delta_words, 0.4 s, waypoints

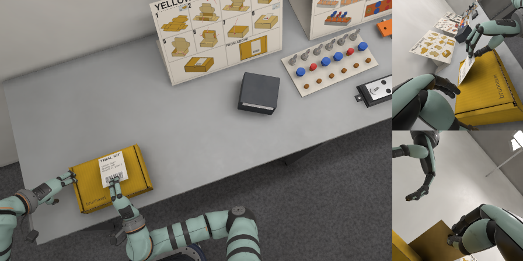R -237 961 122, -33 34 88, -12 -94 31, 0, tips 14 36 103, 19 43 104, 3 44 105. L -376 953 96, 7 100 7, -63 10 -77, 63, tips 13 -1 104, 18 -76 105, 4 -79 105. Base. Camera 1932, 0 96 28, 100 0 0

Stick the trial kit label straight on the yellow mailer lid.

R right 3 down 16 near 8t502515493i498490495m500493496 L right 46 down 13 away 58 tipaway 2 cw 12 tipright 1 close 16t500492500i500508500m500508500 B500500500
